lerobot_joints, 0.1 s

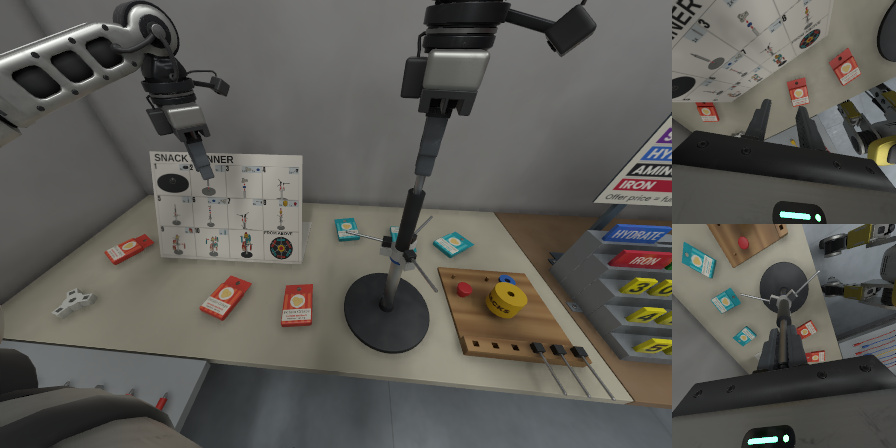R joints 143 -1 -128 75 -28 82 139, 426 13 376, 0 0 -100, -100 -3 0, 11. L joints 112 71 -93 91 -82 108 -9, 419 421 302, 0 0 -100, -50 -87 0, 36. Torso joints 444. Base. Head 20 40. Camera 120 29 506, 72 26 -64, 34 -94 0
{"right_j1.pos": 143.5, "right_j2.pos": -0.7, "right_j3.pos": -127.6, "right_j4.pos": 74.7, "right_j5.pos": -28.3, "right_j6.pos": 81.8, "right_j7.pos": 139.0, "right_grip.pos": 10, "left_j1.pos": 112.2, "left_j2.pos": 71.1, "left_j3.pos": -93.0, "left_j4.pos": 90.6, "left_j5.pos": -82.4, "left_j6.pos": 108.1, "left_j7.pos": -9.5, "left_grip.pos": 33, "t1.pos": 443.5, "forward.pos": 0.0, "left.pos": 0.0, "turn_left.pos": 0.0, "pan.pos": 19.9, "tilt.pos": 40.1}

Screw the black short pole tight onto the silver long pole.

{"right_j1.pos": 146.3, "right_j2.pos": -3.1, "right_j3.pos": -132.5, "right_j4.pos": 74.6, "right_j5.pos": -22.7, "right_j6.pos": 80.2, "right_j7.pos": 160.7, "right_grip.pos": 0, "left_j1.pos": 112.2, "left_j2.pos": 71.1, "left_j3.pos": -93.0, "left_j4.pos": 90.6, "left_j5.pos": -82.4, "left_j6.pos": 108.1, "left_j7.pos": -9.5, "left_grip.pos": 33, "t1.pos": 443.5, "forward.pos": 0.1, "left.pos": 0.0, "turn_left.pos": 0.0, "pan.pos": 19.9, "tilt.pos": 40.1}
